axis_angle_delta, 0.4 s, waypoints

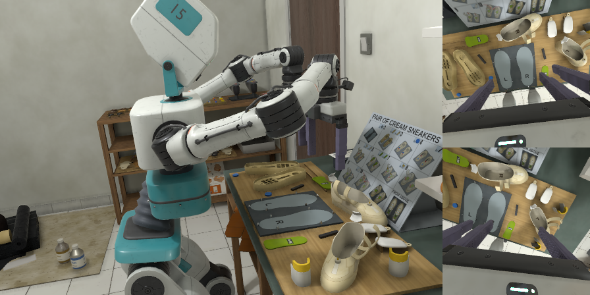R 467 -188 269, -1 3 -100, 21 -98 -3, 128. L 441 -5 290, 0 0 -100, 0 -100 0, 128. Base. Camera 83 -1161 635, 9 95 -29, 99 -12 -10

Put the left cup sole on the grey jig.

right position: 0.0 -0.4 0.3; rotation: -0.91 -0.29 -0.31 1.7
left position: 0.0 0.0 0.0
base: 0.0 0.0 0.0
